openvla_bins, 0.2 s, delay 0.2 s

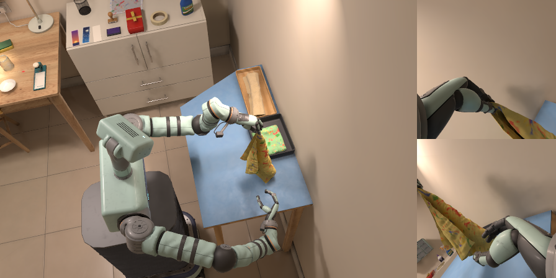R 229 237 1610, -54 -71 44, 83 -52 19, 30, tips 13 18 104, 18 61 105, 4 61 105. L 188 -28 1456, 49 48 73, -87 19 46, 0, tips 11 -34 106, 18 -44 106, 3 -41 106. Base. Camera 1616, -9 -52 -85

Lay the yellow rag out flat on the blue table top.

127 123 133 132 124 128 67 128 128 128 128 128 128 128 127 128 128 128 128 129 136 141 0 128 128 128 128 128 128 128 128 128 128 128 128
